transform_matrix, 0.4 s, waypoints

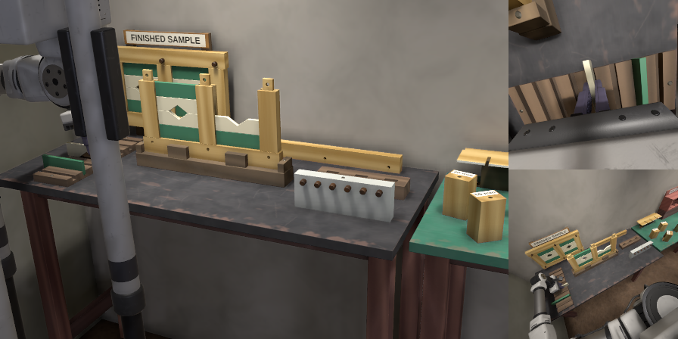R 633 344 49, 1 -23 -97, -100 0 -1, 8. Base. Camera -643 -821 630, 82 43 -37, 45 -89 -4
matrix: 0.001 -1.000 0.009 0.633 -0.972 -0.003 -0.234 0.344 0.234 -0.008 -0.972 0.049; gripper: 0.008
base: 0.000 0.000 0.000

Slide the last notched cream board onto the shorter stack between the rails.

matrix: 0.000 -1.000 0.009 0.635 -0.972 -0.002 -0.234 0.251 0.234 -0.008 -0.972 0.168; gripper: 0.000
